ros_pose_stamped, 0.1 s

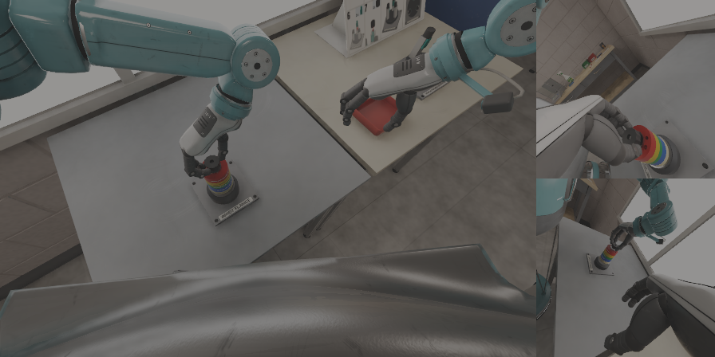R 405 -229 1004, 0 0 -100, 36 93 0, 62, tips 15 8 124, 22 85 125, 4 85 125. L 373 86 953, -1 0 -100, 53 -85 -1, 26, tips 17 -25 125, 21 -68 126, 4 -65 125. Base. Camera 125 -6 1358, 44 -4 -90, -9 -100 0
right_pose: {position: {x: 0.4048, y: -0.2290, z: 1.0040}, orientation: {x: -0.182, y: -0.983, z: 0.000, w: 0.001}}
right_gripper: {position: 0.0625}
right_thumb: {thumb_x: 0.0149, thumb_y: 0.0078, thumb_z: 0.1244}
right_index: {index_x: 0.0216, index_y: 0.0852, index_z: 0.1254}
right_middle: {middle_x: 0.0036, middle_y: 0.0854, middle_z: 0.1251}
left_pose: {position: {x: 0.3734, y: 0.0856, z: 0.9531}, orientation: {x: -0.961, y: -0.278, z: 0.006, w: 0.001}}
left_gripper: {position: 0.0263}
left_thumb: {thumb_x: 0.0167, thumb_y: -0.0250, thumb_z: 0.1247}
left_index: {index_x: 0.0209, index_y: -0.0675, index_z: 0.1257}
left_middle: {middle_x: 0.0037, middle_y: -0.0651, middle_z: 0.1245}
base: {forward: 0.0000, left: 0.0000, turn_left: 0.000}

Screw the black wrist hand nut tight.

right_pose: {position: {x: 0.4043, y: -0.2288, z: 1.0045}, orientation: {x: -0.182, y: -0.983, z: -0.001, w: 0.001}}
right_gripper: {position: 0.0627}
right_thumb: {thumb_x: 0.0149, thumb_y: 0.0076, thumb_z: 0.1244}
right_index: {index_x: 0.0216, index_y: 0.0850, index_z: 0.1254}
right_middle: {middle_x: 0.0037, middle_y: 0.0856, middle_z: 0.1251}
left_pose: {position: {x: 0.3728, y: 0.0858, z: 0.9528}, orientation: {x: -0.966, y: -0.257, z: 0.001, w: -0.001}}
left_gripper: {position: 0.0284}
left_thumb: {thumb_x: 0.0155, thumb_y: -0.0249, thumb_z: 0.1245}
left_index: {index_x: 0.0209, index_y: -0.0689, index_z: 0.1251}
left_middle: {middle_x: 0.0037, middle_y: -0.0675, middle_z: 0.1245}
base: {forward: -0.0001, left: -0.0001, turn_left: 0.000}
